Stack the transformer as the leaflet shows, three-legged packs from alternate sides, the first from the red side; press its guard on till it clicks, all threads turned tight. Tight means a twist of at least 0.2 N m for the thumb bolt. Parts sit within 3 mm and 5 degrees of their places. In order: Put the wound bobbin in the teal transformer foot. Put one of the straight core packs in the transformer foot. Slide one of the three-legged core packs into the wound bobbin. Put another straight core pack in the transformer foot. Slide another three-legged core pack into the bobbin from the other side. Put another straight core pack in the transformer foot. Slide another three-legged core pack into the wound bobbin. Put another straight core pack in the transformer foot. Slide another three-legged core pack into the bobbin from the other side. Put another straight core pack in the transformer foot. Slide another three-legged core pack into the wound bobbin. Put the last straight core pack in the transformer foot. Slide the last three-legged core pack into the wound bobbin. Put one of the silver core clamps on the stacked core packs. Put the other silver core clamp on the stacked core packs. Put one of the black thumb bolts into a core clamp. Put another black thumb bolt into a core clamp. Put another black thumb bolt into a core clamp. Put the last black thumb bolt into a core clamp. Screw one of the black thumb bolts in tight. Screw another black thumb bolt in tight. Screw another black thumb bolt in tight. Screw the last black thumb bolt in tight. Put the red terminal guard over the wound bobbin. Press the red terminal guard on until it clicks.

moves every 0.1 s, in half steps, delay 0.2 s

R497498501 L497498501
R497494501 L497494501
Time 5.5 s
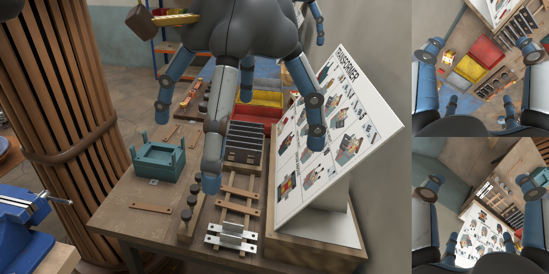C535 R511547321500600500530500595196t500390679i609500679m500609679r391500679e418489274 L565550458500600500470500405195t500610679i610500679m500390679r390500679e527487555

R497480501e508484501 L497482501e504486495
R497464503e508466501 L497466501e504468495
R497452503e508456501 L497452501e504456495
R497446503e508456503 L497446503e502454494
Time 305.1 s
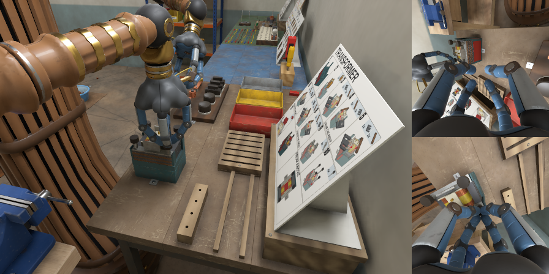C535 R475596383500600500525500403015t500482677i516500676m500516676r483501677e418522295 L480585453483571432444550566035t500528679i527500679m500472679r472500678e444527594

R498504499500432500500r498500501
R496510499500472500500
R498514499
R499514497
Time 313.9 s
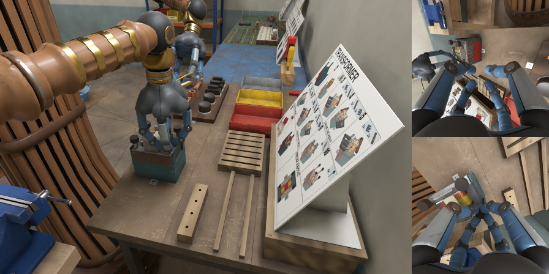C535 R475600383500600500507500400016t500483678i517496678m505518678r483505678e416529297 L480585454483571432444550566035t500528679i527500679m500472679r472500678e444527594

Rt502524484m483465474r535479473
Rt502523485i466518475m485465474r535481474
R496496499t501512493i482508489m495482489r519491489
R496494499t500500499i500499500m501500500r501500500
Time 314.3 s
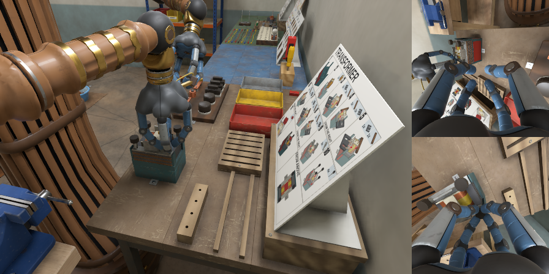C535 R475600383500600500507500400016t500483678i517497678m504518678r482504678e416529297 L480585454483571432444550566035t500528679i527500679m500472679r472500678e444527594

R496480501t500501500
R492462506500500500500t500501500i499501500m499499500r501500500
R479462524500488500500i498501499e520480503
R462482548500476500500i500502500m498499500r500499500e528488512
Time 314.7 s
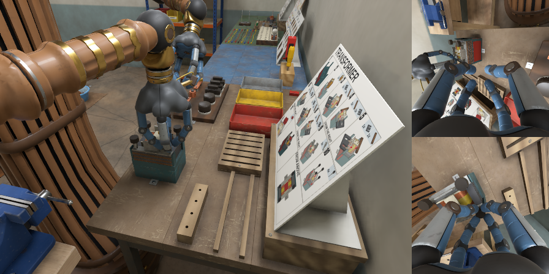C535 R475599383500600500507500400020t500481678i519496679m505520679r480505679e416529297 L480585454483571432444550566035t500528679i527500679m500472679r472500678e444527594

R450498563500468500500t500499500i501502500m497501500r499497500e534500524
R447500568500466500500t500498501i502503501e537502528
R447500566500466500500m498501501r499497501e538504530
R449500563500468500500e539504533
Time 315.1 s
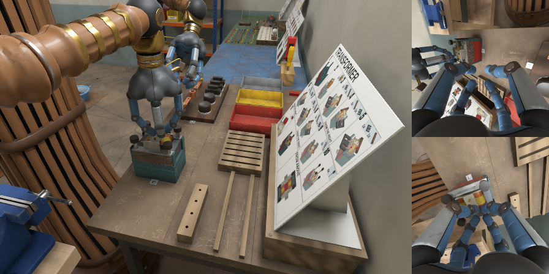C535 R468594392500600500523500403017t500482678i518498678m503518678r482503679e422526299 L480585454483571432444550566035t500528679i527500679m500472679r472500678e444527594

R457500551500474500500r499499500
R471498534502482501500m499500500
R483498517501464503500
R492500504499430502500e522460499
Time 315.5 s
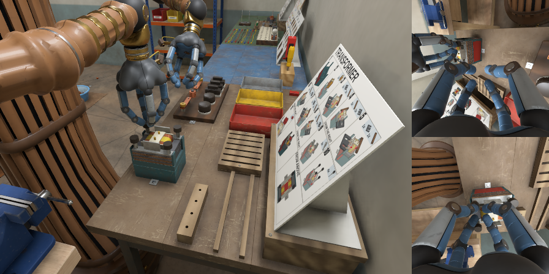C535 R457594406501600499545499411019t500481679i519500679m501519679r481500679e430527306 L480585454483571432444550566035t500528679i527500679m500472679r472500678e444527594

R496500499500408500500
R499500497502402501500e517446493
R498500499502402501500
R498500499500402500500e519448500
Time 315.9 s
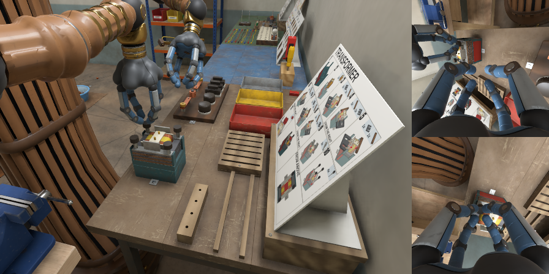C535 R456594408500600499581499441019t500481679i519500679m500519679r480500679e435520307 L480585454483571432444550566035t500528679i527500679m500472679r472500678e444527594

R496500499500402500500
R499500497500402500500e518448504
R497500497499402502500
R496498499499402502500
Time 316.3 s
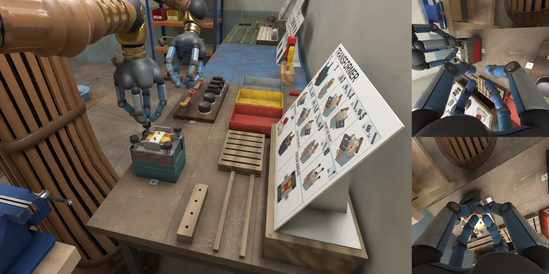C535 R456594408501600500597500523019t500481679i519500679m500519679r480500679e440506307 L480585454483571432444550566035t500528679i527500679m500472679r472500678e444527594

R496500499500402500500e514456507
R498500499502402501500
R498500499500402500500e516450510
R498500499500404500500
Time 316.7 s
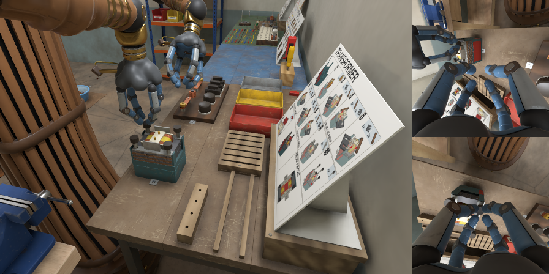C535 R456595408500600500555500584019t500481679i519500679m500519679r480500679e443496309 L480585454483571432444550566035t500528679i527500679m500472679r472500678e444527594

R496498499500402500500
R496500499500402500500e511458510
R499500497500402500500
R499500497500402500500
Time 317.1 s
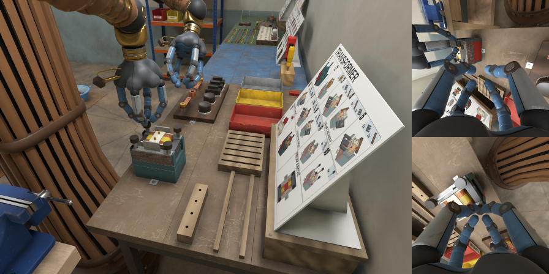C535 R456595408500600500491500600019t500481679i519500679m500519679r480500679e446488312 L480585454483571432444550566035t500528679i527500679m500472679r472500678e444527594

R498500499500402500500e512462519
R496500499500402500500
R496498499500402500500e511458518
R496500499500402500500
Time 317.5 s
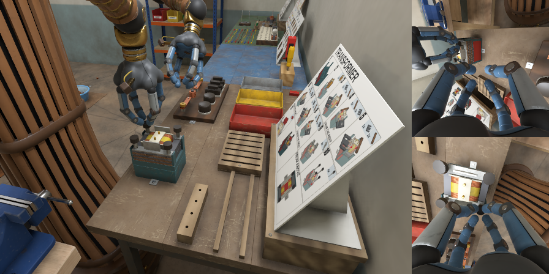C535 R456595408500600500425500566019t500481679i519500679m500519679r480500679e449479315 L480585454483571432444550566035t500528679i527500679m500472679r472500678e444527594

R498500499500402500500
R498500499500402500500e509466518
R497500497500402500500
R496500499500402500500e508466520
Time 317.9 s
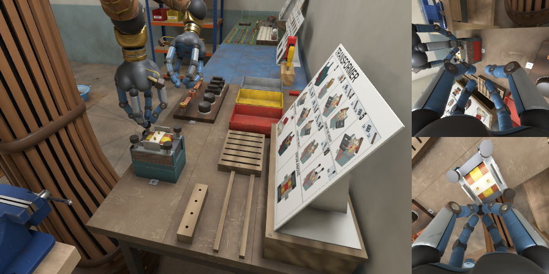C535 R456596408500600500401500487019t500481679i519500679m500519679r480500679e451469321 L480585454483571432444550566035t500528679i527500679m500472679r472500678e444527594

R496500499500404500500
R498498499500418500500
R496498499500456500500
hold
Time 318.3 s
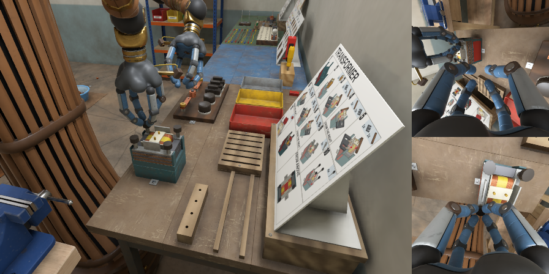C535 R456596408500600500436500423019t500481679i519500679m500519679r480500679e453463326 L480585454483571432444550566035t500528679i527500679m500472679r472500678e444527594

hold
R499504497t500502500i499500500m500498500r501500500e502500505
R498508499500508500500t500505500i496500500m500495500r505500500
R498506499500542500500t500503500i498500500m500498500r502500500
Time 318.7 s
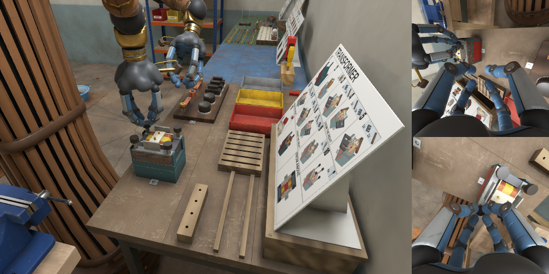C535 R456596408500600500445500416019t500481679i519500679m500519679r480500679e453462326 L480585454483571432444550566035t500528679i527500679m500472679r472500678e444527594

R496504499500580500500t500504497i493500496m500492495r507499496
R496504499500596500500e493542477
R496504499501600498500t500504497i493501496m498492496
R498502499501600498500i494502497m498494497r504499498e491540478
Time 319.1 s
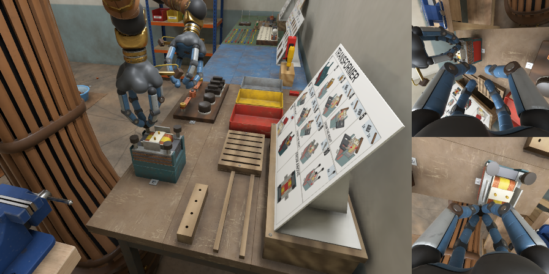C535 R456597408500600499422500437016t500483679i518499679m501518679r482501679e453466324 L480585454483571432444550566035t500528679i527500679m500472679r472500678e444527594

R498502499500600500500
R498504499500600500500e491540478
R498504499501600498500
R498504499501600498500e488542479
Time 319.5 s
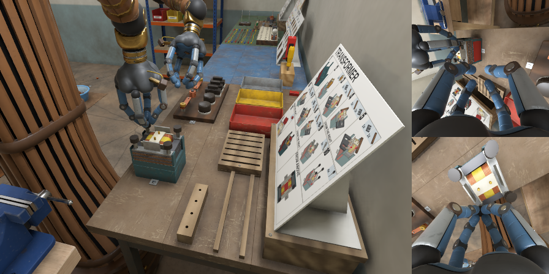C535 R456597408500600500400500508014t500484678i516499678m501517678r484500677e450474319 L480585454483571432444550566035t500528679i527500679m500472679r472500678e444527594

R498504499500600500500
R498502499500600500500
R498504499500600500500e486546480
R497504501501600498500
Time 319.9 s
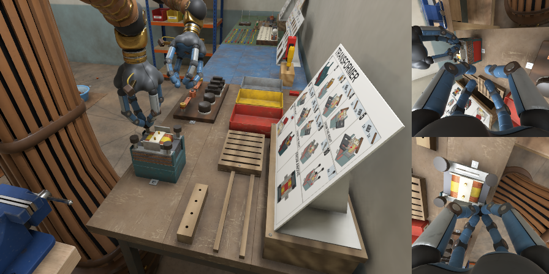C535 R456597408500600500434500575014t500484678i516499678m501517678r484500677e448483314 L480585454483571432444550566035t500528679i527500679m500472679r472500678e444527594

R498504499501600498500
R498504499500600500500e484552486
R498504499500600500500
R498504499500600500500e482552490
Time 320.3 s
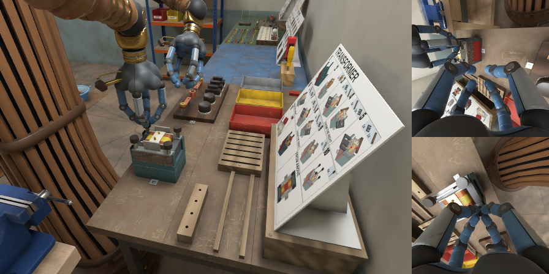C535 R456597408500600500513500599013t500484678i516499677m501516677r484500677e444496310 L480585454483571432444550566035t500528679i527500679m500472679r472500678e444527594

R498504499501600498500
R498504499501600498500e481552493
R498504499500600500500i496502498m498496498
R498504499500600500500
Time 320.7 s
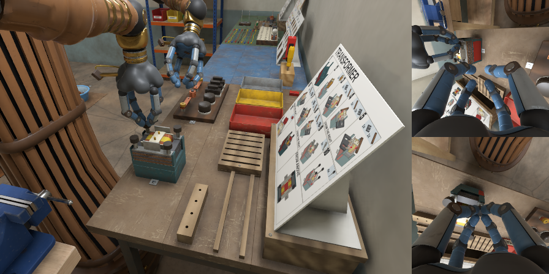C535 R456597408500600500572500570013t500483678i516499677m500515677r484500677e441504308 L480585454483571432444550566035t500528679i527500679m500472679r472500678e444527594

R498504499500600500500e477558498
R496504499500600500500
R496504499501600498500e475558504
R498504499499600497500i497500498m499497498r504501498
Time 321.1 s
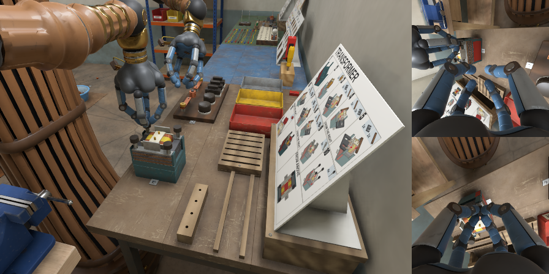C535 R456597408500600500600500501012t500484678i515500677m500515677r484500677e436516307 L480585454483571432444550566035t500528679i527500679m500472679r472500678e444527594

R496504499500600500500e474560508
R498504499500602500500
R498504499500602500500e470566513
R496504499501580498500i498500500m499497499
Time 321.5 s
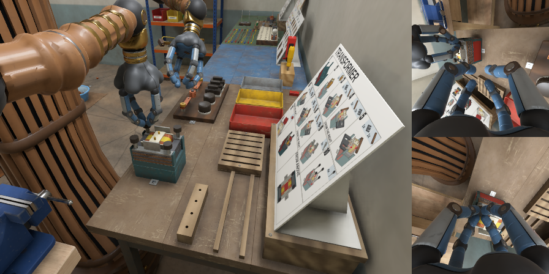C535 R456597408500600500573500432012t500484678i515500676m499516677r484500677e430528307 L480585454483571432444550566035t500528679i527500679m500472679r472500678e444527594

R496504499499540497500
Ri499500500
Rm499496499r505499498
Ri497500499m500495498
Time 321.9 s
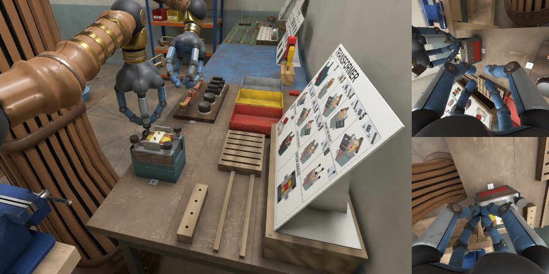C535 R456597408500600500526500403011t500485677i514500677m500515677r484501677e425539309 L480585454483571432444550566035t500528679i527500679m500472679r472500678e444527594

R498502499500508500500i498500499m500496498r504499498
R498498499500524500500t500499500i501500500m500500499r501499499e497510503
R498496499500502500500t500496501i504501502m500504501r497499501
R497498501500446500500t500495502i506501502m500505502r495499502
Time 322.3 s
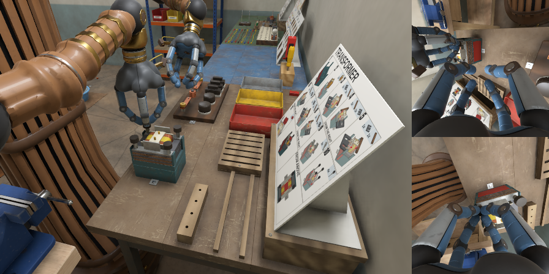C535 R456596408500600500523500403010t500485677i514499677m500515677r484501677e426539310 L480585454483571432444550566035t500528679i527500679m500472679r472500678e444527594

R496498499500410500500m500505502e526442486
R497498497500402500500t500498501
R496498499502402501500e525438490
R496498499502402501500
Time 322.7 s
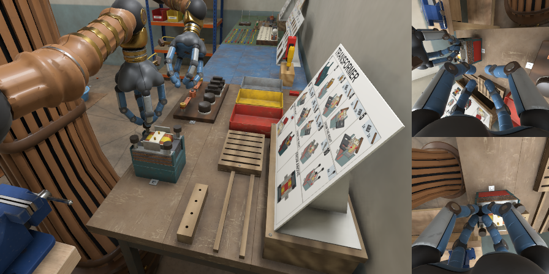C535 R456596408500600499560499420019t500481679i519500678m500519678r481500678e430530308 L480585454483571432444550566035t500528679i527500679m500472679r472500678e444527594

R499498497500402500500
R498498499500402500500e524442498
R496500499499402502500
R498500499499402502500
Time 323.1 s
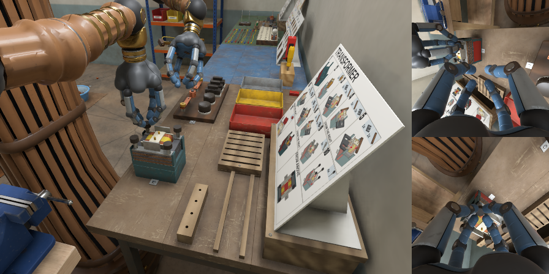C535 R456596408501600500599499484020t500480679i520500679m500520679r480500679e436517307 L480585454483571432444550566035t500528679i527500679m500472679r472500678e444527594

R498498499502402501500e516448501
R496498499502402501500
R496498499500402500500e519446507
R498500499500402500500
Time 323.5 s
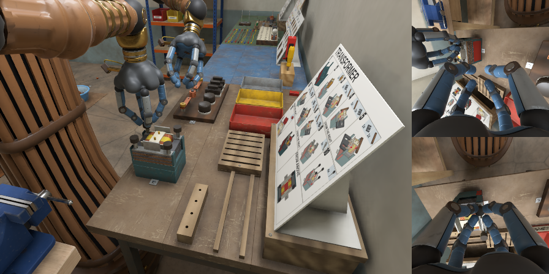C535 R456596408500600500588500548020t500480679i520500679m500520679r480500679e439508307 L480585454483571432444550566035t500528679i527500679m500472679r472500678e444527594

R499498497500402500500
R496498499500402500500e516450510
R496498499500402500500
R498498499499402502500
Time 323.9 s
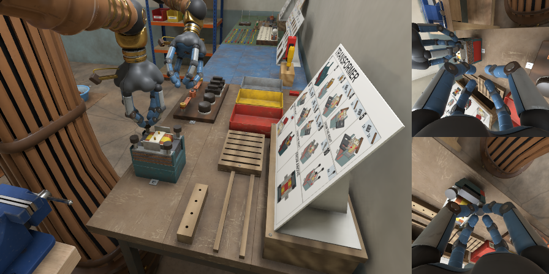C535 R456596408500600500530500595020t500480679i520500679m500520679r480500679e443497309 L480585454483571432444550566035t500528679i527500679m500472679r472500678e444527594

R498498499500402500500e514458515
R497500497500402500500
R497500497500402500500
R498498499500402500500e512458515
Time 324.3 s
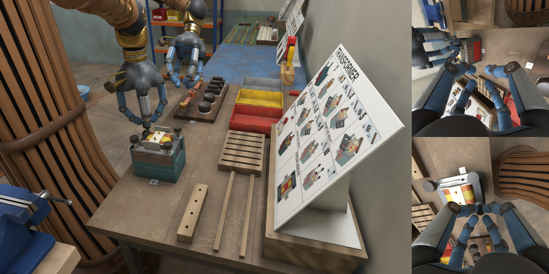C535 R456596408500600500448500585021t500480679i520500679m500520679r480500679e447484313 L480585454483571432444550566035t500528679i527500679m500472679r472500678e444527594

R498498499500402500500
R498498499500402500500e511460518
R496500499500414500500t500505500i496500500m500495500r505500500
R496504499500440500500
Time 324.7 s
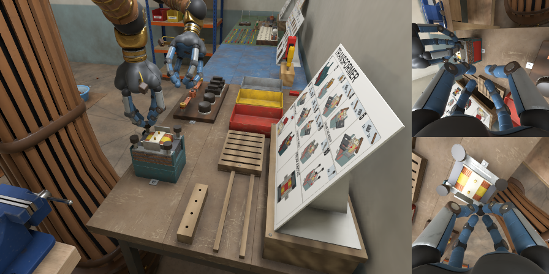C535 R456596408500600500403500525021t500480679i520500679m500520679r480500679e450475318 L480585454483571432444550566035t500528679i527500679m500472679r472500678e444527594

R496508499500484500500i495500500
R497506497502544501500t500505497i493499496m500493496r506500496e496522494
R497506497502586501500r506501496
R496506499500600500500i494500496r506500496
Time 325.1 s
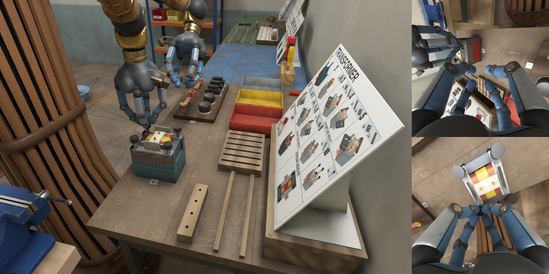C535 R456597408500600499400500492014t500484679i518501679m500517679r483500679e451473319 L480585454483571432444550566035t500528679i527500679m500472679r472500678e444527594

R496504499500602500500e488546479
R496504499500602500500r504500498
R496504499500602500500i494501497e487546483
R496504499500602500500
